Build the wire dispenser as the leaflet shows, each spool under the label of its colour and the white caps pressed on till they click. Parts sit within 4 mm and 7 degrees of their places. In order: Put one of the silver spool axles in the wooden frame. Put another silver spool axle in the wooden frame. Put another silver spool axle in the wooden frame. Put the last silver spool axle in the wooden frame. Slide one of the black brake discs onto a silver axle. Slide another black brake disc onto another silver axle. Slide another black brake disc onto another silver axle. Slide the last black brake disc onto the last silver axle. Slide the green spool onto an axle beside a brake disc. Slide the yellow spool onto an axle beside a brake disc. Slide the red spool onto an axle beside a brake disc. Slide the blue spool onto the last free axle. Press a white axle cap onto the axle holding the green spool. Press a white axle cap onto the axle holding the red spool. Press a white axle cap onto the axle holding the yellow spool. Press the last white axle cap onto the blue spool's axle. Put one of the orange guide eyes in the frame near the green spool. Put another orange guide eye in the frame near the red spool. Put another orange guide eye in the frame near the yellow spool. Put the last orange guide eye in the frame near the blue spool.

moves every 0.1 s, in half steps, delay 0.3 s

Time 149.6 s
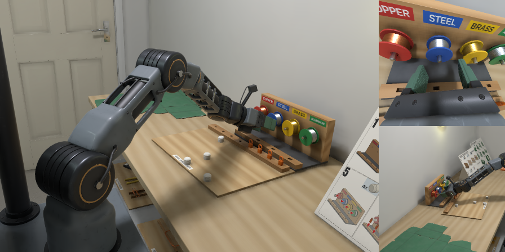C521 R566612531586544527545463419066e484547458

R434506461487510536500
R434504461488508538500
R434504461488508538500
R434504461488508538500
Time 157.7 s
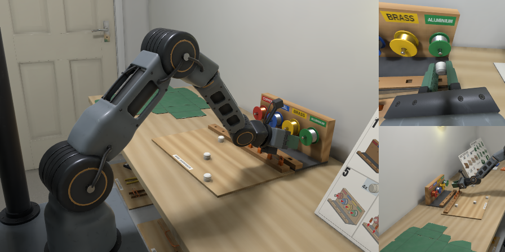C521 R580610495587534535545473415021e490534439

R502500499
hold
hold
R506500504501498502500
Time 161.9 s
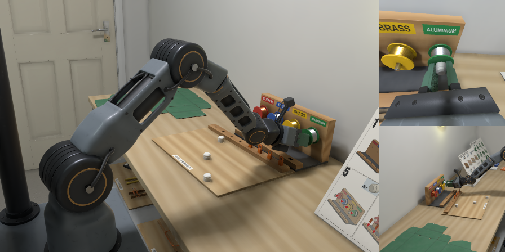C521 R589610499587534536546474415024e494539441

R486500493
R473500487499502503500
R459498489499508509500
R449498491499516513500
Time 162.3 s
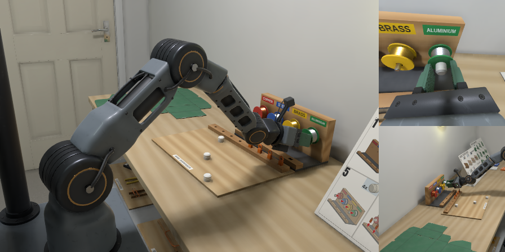C521 R589610499587534536546474415036e494539441

R444498495499520518500
R445500497498522522500
R444502500497520525500
R442504502497518525500
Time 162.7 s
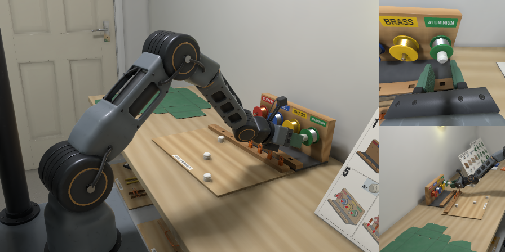C521 R580610497587539531542476412036e489534440

R442504502497518525500
R442504502498516527500
R438504502497514529500
R436506503496514532500
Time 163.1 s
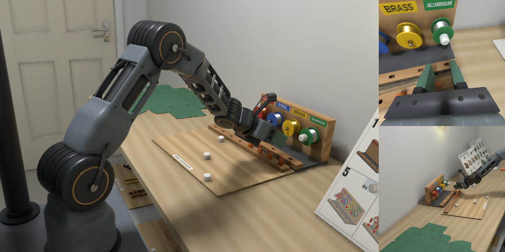C521 R568610496583553518532481407036e482529440

R435506505497514534500
R433508506498512536500
R431508505498510538500
R429508506499508539500
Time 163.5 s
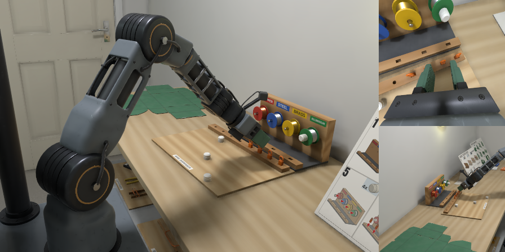C521 R555611497572569508525485404036e476526440

R431508507499508539500
R434508508499506539500
R434510508499506539500
R438510507501504539500
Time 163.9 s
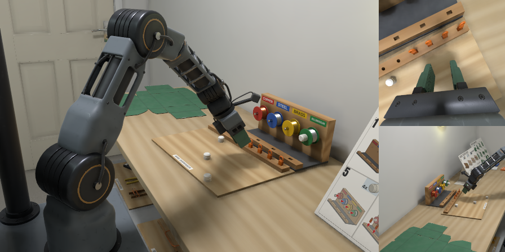C521 R541612498552586502520490403036e473524439

R440512506501504539500
R447512507500502537500
R456514508501502532500
R466514506502502525500
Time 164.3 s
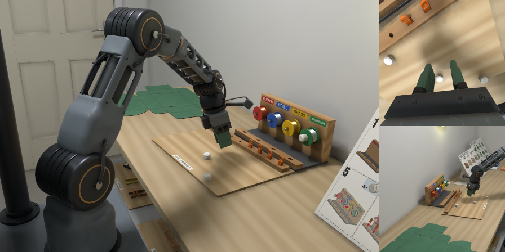C521 R527614499526597499518495402036e471523439

R479518502500500515500
R491522499499500507500
R498518501
R500510500501500502500
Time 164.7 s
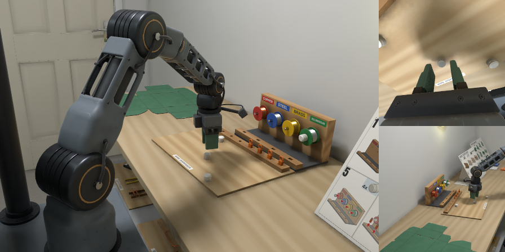C521 R517617500504600500517499401036e472524441

hold
hold
hold
R500510500
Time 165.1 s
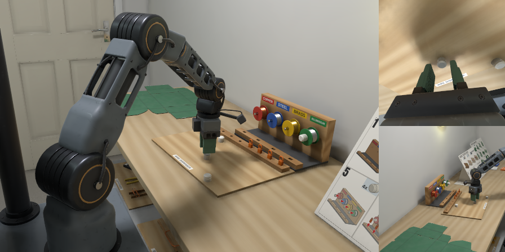C521 R515620500500600499517499401036e474526442

R500520500
R500528500500498500500
R500530500
R500526500
R500518500
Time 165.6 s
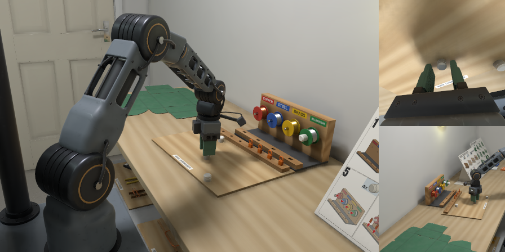C521 R515623500500600499517499401036e474527443

R500510500
R500506500
hold
hold
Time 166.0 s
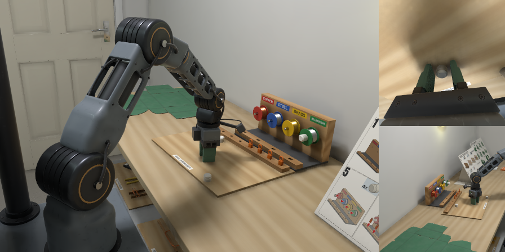C521 R515628500500600499518499402036e476529445

R500506500501500502464
hold
hold
hold
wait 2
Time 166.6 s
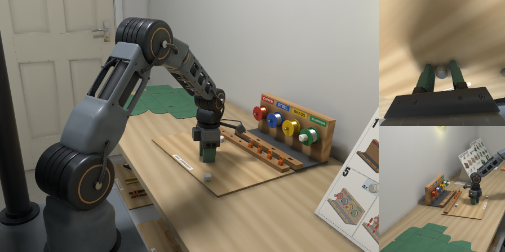C521 R515628500500600500518500402036e476529445

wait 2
R499498503502500499500
R501486502
R505474507501500493500
R513472516503498481500
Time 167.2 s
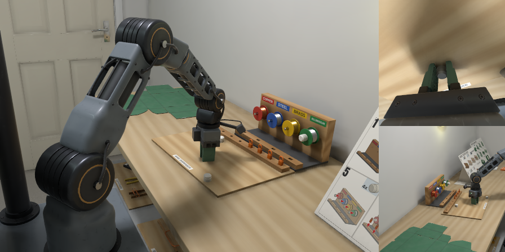C521 R515628500500600500518500402021e476529445

R519480525504498472500
R526484530504498468500
R528484536507496465500
R529486538508496462500
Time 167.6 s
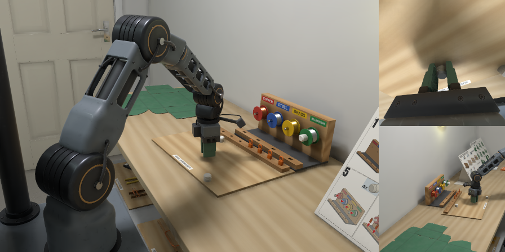C521 R517624502507600501518500402021e474527444

R529488538508496462500
R531488539508496462500
R532488541511496463500
R530486541511496463500
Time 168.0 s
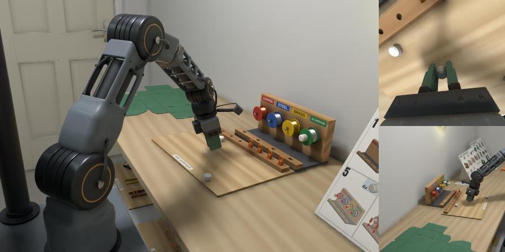C521 R523621509531595506521499402021e471527446

R532486541511494463500
R532488541511494463500
R532486541512494462500
R531486543512492462500
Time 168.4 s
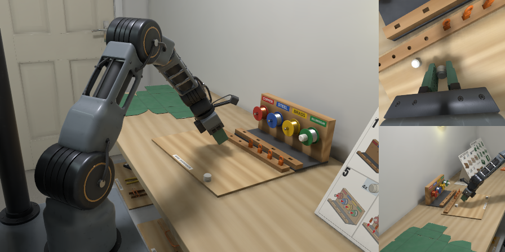C521 R529618518555582514524500403021e470529449

R530484541512492462500
R531486539512492462500
R531486539513492464500
R531486539513492464500
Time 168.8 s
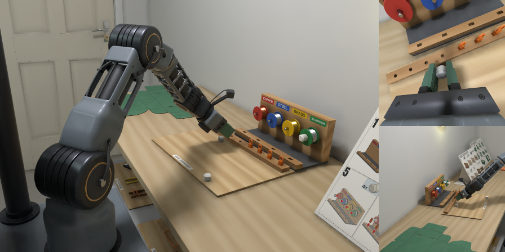C521 R536615527574564523529501404021e470533454

R530484540513490464500
R529484538513490464500
R529486533513490464500
R530488531512490467500
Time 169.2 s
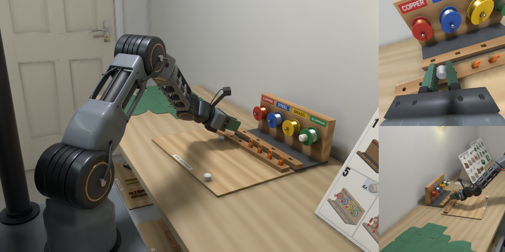C521 R542612536586540533535501406021e472540459

R528488530512490471500
R525490524510492476500
R523494519506494482500
R524496516
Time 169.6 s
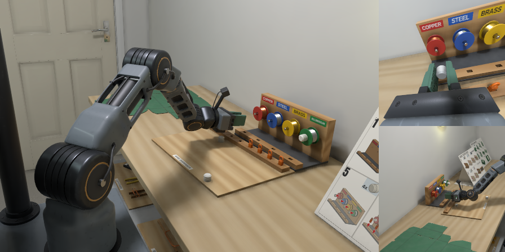C521 R549610544590514542543500410021e475549464

R520498511501500497500
R513500505502500499500
R507500501
R503500501
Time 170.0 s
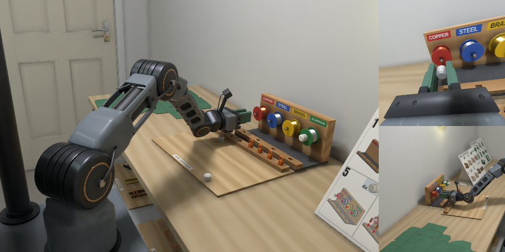C521 R554608549588501547547499412021e479556466

hold
hold
R507500501
R513500505
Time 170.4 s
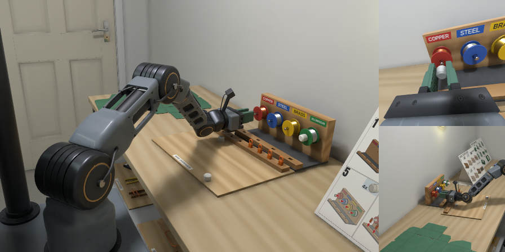C521 R556608550588500547547499412021e480557466

R516502508498500501500
R516500508
R516500506
R514500507
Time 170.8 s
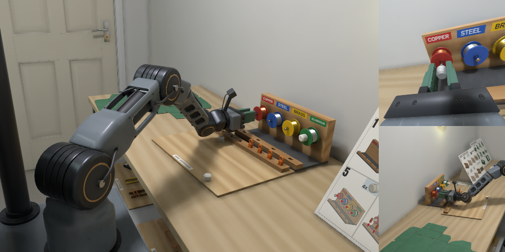C521 R558608551588500547547499412021e480558467

R509500505
hold
hold
R501500502
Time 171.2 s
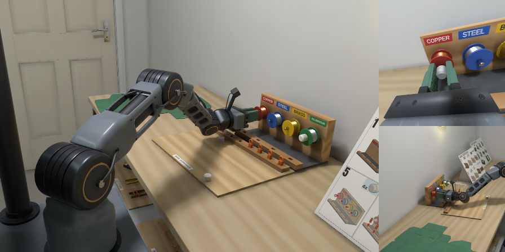C521 R561608552588501547547499412021e482561467

hold
R500500500
hold
R505498502
R510500504
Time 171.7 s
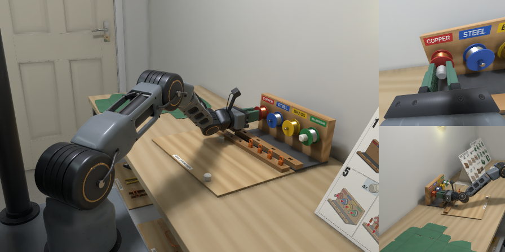C521 R561608553588501547547499412021e482562467

R513502505
R511500506
R516502506
R516504506
R516506506
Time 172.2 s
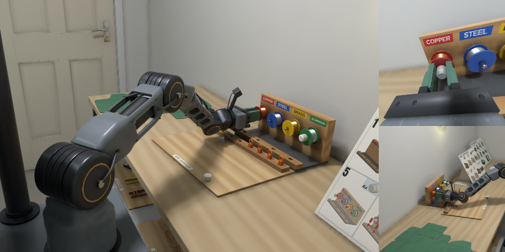C521 R562608553588501547547499412021e482564467

hold
R505504502
R498502496
R497500497
